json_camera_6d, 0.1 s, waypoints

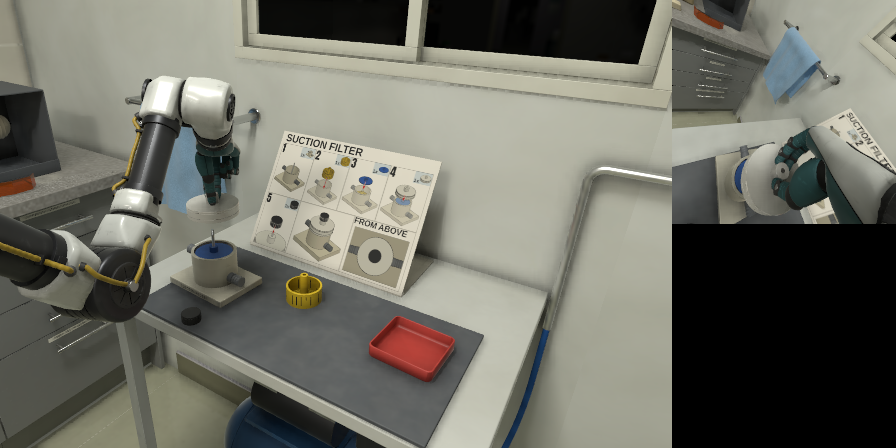R -239 -56 921, -4 90 43, -18 -43 89, 16, tips 15 31 124, 24 62 125, 6 61 125, -10 40 58, -21 40 53. Base. Camera 568, 4 -91 -42
{"arm": {"position": [-0.239, -0.056, 0.921], "rotation": [-0.983, 0.042, -0.177, -0.178, -0.425, 0.887], "gripper": 0.016, "thumb": [0.015, 0.031, 0.124], "index": [0.024, 0.062, 0.125], "middle": [0.006, 0.061, 0.125], "ring": [-0.010, 0.040, 0.058], "little": [-0.021, 0.040, 0.053]}, "base": [0.000, 0.000, 0.000]}

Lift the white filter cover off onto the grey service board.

{"arm": {"position": [-0.213, -0.049, 0.881], "rotation": [-0.990, 0.021, -0.138, -0.134, -0.424, 0.895], "gripper": 0.001, "thumb": [0.016, 0.043, 0.120], "index": [0.023, 0.056, 0.124], "middle": [0.006, 0.055, 0.123], "ring": [-0.010, 0.041, 0.057], "little": [-0.021, 0.040, 0.053]}, "base": [0.000, 0.000, 0.000]}
